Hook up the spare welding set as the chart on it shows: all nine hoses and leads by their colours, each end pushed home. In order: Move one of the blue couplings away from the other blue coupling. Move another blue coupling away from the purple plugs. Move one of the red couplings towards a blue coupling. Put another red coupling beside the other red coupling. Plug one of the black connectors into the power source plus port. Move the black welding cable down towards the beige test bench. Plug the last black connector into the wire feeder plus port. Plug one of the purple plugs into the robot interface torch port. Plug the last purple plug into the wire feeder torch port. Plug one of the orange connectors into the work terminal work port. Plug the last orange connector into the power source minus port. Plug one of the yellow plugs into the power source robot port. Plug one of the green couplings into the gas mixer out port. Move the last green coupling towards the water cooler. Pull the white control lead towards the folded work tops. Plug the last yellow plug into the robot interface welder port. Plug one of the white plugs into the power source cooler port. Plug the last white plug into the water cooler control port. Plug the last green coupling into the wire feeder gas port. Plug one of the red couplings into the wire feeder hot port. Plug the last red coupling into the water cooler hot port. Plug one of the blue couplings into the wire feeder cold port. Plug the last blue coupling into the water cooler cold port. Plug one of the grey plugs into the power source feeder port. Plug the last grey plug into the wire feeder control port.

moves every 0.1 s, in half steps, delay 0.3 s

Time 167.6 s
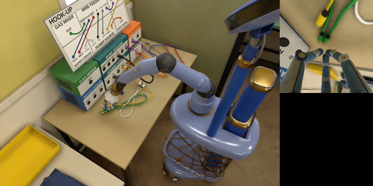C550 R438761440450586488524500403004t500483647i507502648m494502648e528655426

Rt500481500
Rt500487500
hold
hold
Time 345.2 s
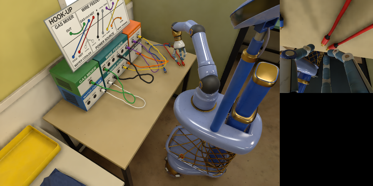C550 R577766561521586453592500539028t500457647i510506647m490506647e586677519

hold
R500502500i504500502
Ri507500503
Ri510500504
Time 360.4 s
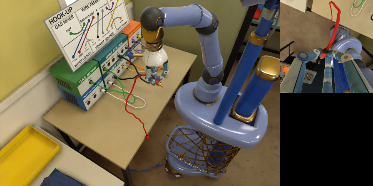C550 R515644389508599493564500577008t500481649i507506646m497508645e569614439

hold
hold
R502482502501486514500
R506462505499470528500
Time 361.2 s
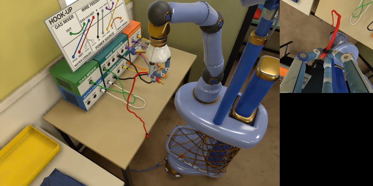C550 R516638389496600493551509585008t500481649i507506646m497508645e574613439

R492460523507434527500
R485468531518426524500
R480478534528422523500
R478484534532422525500
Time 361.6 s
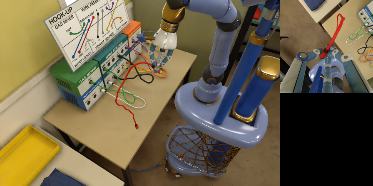C550 R515628392475596484510519598008t500481649i507506646m497508645e590610438

R474488536531422527500
R470488535529422527500
R459486528528424521500
R447488523531430515500
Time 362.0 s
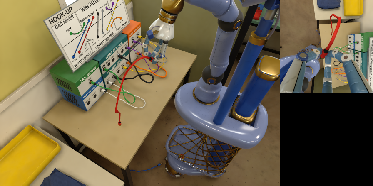C550 R511624399468594486458500591008t500481649i507506646m497508645e592610438

R436490515533436511500
R433490509535440510500
R427490508537442512500
R425492508535444516500
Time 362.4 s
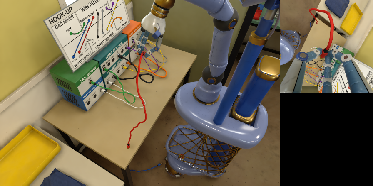C550 R502621406462591486418474552008t500481649i507506646m497508645e588610439

R425490506534444522500
R427490506534444526500
R427492506532444525500
R427494506532444523500
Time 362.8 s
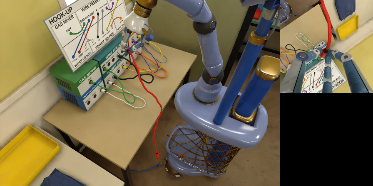C550 R487619408459591493409459503008t500480650i507506646m498507645e568614440

R429498503534446520500
R434500499536450518500
R436504495539454516500
R440506494543456514500
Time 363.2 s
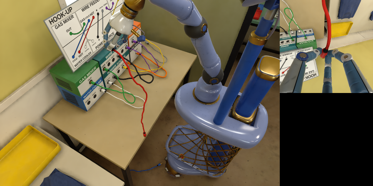C550 R470617409446584495426450454008t500480650i507505646m498507645e559618439

R443508492545458517500
R445508490544460521500
R448508493544462525500
R450508495541462526500e518484538
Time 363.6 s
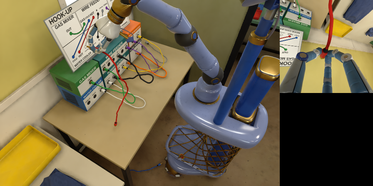C550 R454619409438578499459466416008t500480650i508505646m498507645e549624434

R454508495533464528500
R462506496526470525500
R482502496514482516500
R496500498
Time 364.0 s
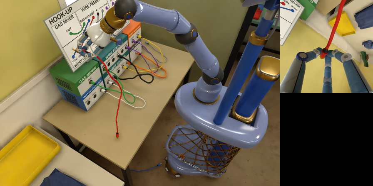C550 R442621407425566502489492401008t500480650i507505646m498507645e549624437

hold
hold
Ri465474460m530477467
hold
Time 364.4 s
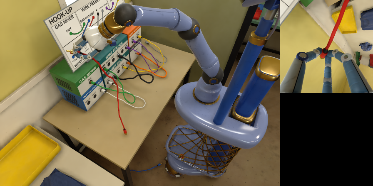C550 R438622407419559500501501400008t500480650i507505646m498507645e552622442

hold
hold
hold
hold
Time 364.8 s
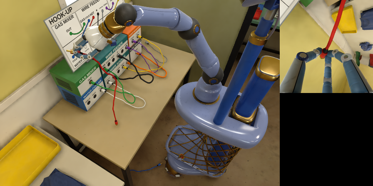C550 R438621407419559500501500400008t500480650i507505646m498507645e553622442

hold
hold
hold
hold
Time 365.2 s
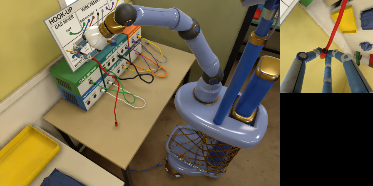C550 R438621407419559499501500400008t500480650i507505646m498507645e553621442

hold
hold
hold
hold
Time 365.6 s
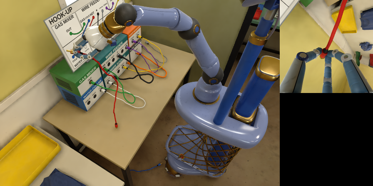C550 R438621407419559499501500400008t500480650i507505646m498507645e553621442

hold
R506520519500502496500
R512542539501506494500
R519556554499508492500
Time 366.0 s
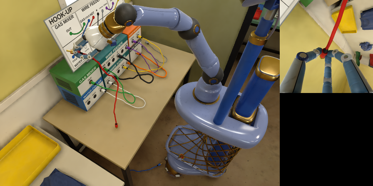C550 R438621407419559499501500400008t500480650i507505646m498507645e553621442

R522564561499510490500
R521568565499510490500
R521570565499510490500
R523568565499510490500
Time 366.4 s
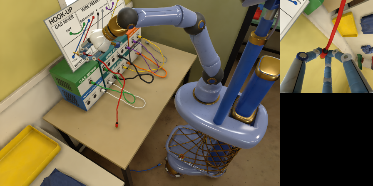C550 R441631416422562503496500400008t500480650i507505646m498507645e559618446

R523568565499512488500
R525566567499512488500
R529566569499514490500
R539570574499516490500
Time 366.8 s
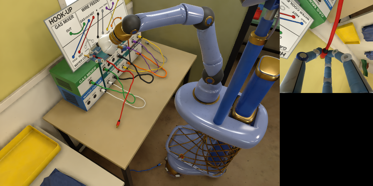C550 R446647430426567508488499401008t500480650i507505646m498507645e568615450

R544574581499518488500
R547572585497520488500
R551572586497522490500
R553572586497522490500
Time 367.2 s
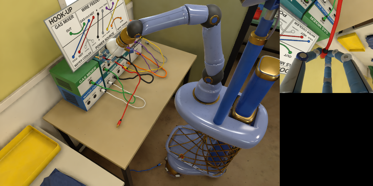C550 R454662446433572515477500403008t500480650i507505646m498507645e575612450

R552570584497522488500
R549572586497522488500
R545576585497522490500
R536580584495522489500
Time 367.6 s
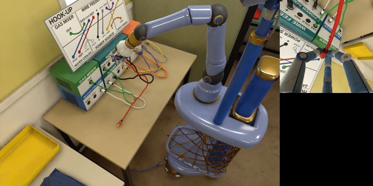C550 R465679465441577524462499407008t500480650i507505646m498507645e581611449

R524588581495522487500
R510594575495520487500t500539475i466474461m530477466
R499598570495518487500
R489596567493516489500
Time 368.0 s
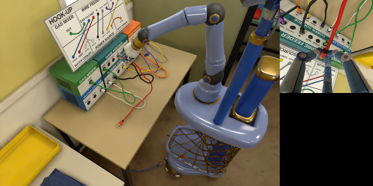C550 R474696484452582530447500415008t500480650i507505646m498507645e579612453

R479590564493516491500
R462568556496510496500e438550558
R447544547498504500500
R446524539500502500500
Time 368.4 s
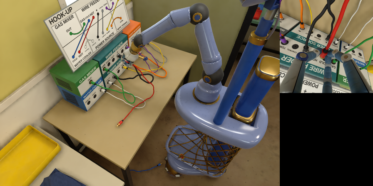C550 R474718499463588531437501423008t500480650i507505646m498507645e566618465

R453508527
R472500513
hold
R498496500
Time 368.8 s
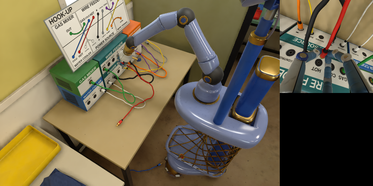C550 R465727509466589530434501425008t500480650i507505646m498507645e554628476

hold
R498498502500500502500
R491496505500502502500
R483494510502504502500
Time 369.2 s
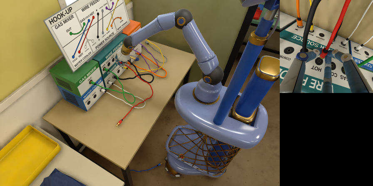C550 R461727510466589531434501425008t500480650i507505646m498507645e552631478

R479496512
R481498512
R487498511
R489498507
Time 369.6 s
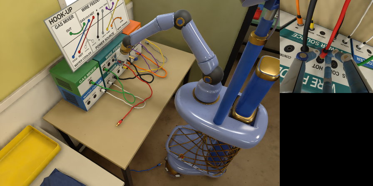C550 R459726512465588532433500426008t500480650i507505646m498507645e551632478

R489500507
R489500507
R491498505
hold
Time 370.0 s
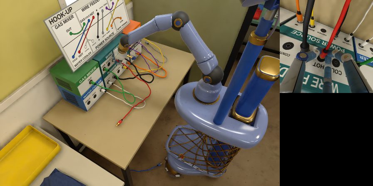C550 R456726514465588532433500426008t500480650i507505646m498507645e549634479

Ri465475462
R496498502
hold
R489498505500500502500
R485498507
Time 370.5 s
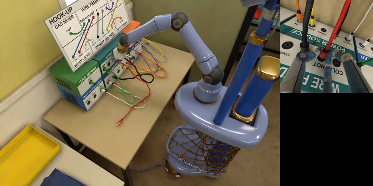C550 R455726515466588532432500426008t500480650i508505646m498507645e548635480

R483500508502502502500
R481498510
R477498512502502502500
R475498511t500542472i464480465m529478467
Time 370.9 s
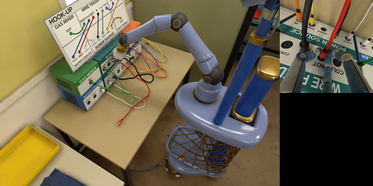C550 R454726515466588532432500427008t500480650i508505646m498507645e547636480

R481498508500502502500
R483498506
R490498503500498502500
R498498500500494502500
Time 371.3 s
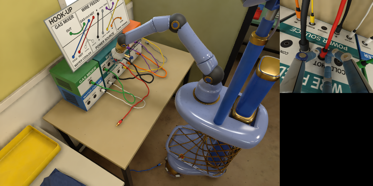C550 R452726516466588533431500428008t500479650i509504646m500506644e545637480

R500498498
R500498498500496500500t500541473
R496498500m529477467
R492498503
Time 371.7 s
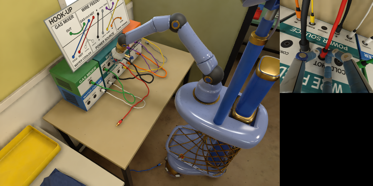C550 R453726516466588533430500428008t500479650i509504646m500506644e546637480

R490498503
hold
hold
Rt500507495i497498499m496496500
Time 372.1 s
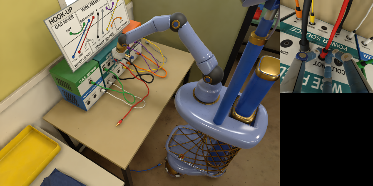C550 R453726516465588532432500427008t500480650i508505646m499507645e546637481

Rt500488497i502501501m491499502
Rt500490496m491499502
R494498503t500490495m486500502
Rt500480499m483498502
Rt500481502m482495502
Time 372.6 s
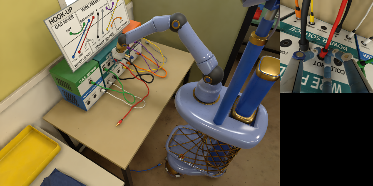C550 R452726516465588532432500427013t500474647i511505647m498505645e546637481

Rt500487503m480494502
Rt500496502m477494503
Rm476496504
Rm474498506
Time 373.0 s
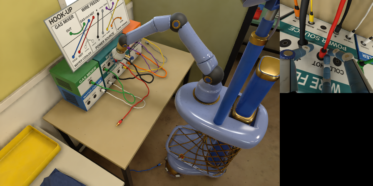C550 R452726515464587532433499426027t500453647i511506647m495504644e547636480

Rm474499506
Rm474501506
Rm475503506
Rm476504506
